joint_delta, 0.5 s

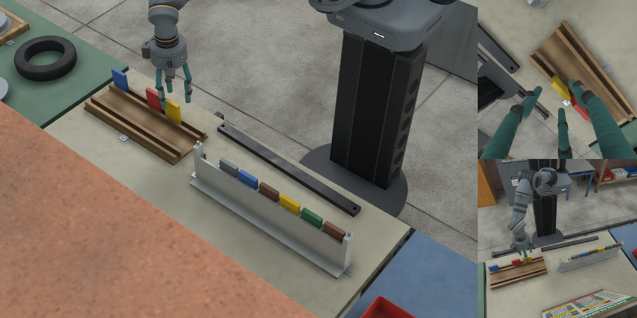R joints 13 24 58 79 -13 51 39, 571 -303 905, 0 1 -100, 100 0 0, 68. Torso joints 843. Base. Camera 1607 839 2254, -52 -45 -73, -64 77 -2

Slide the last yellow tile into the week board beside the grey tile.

R497499538485510468512449 B500500500
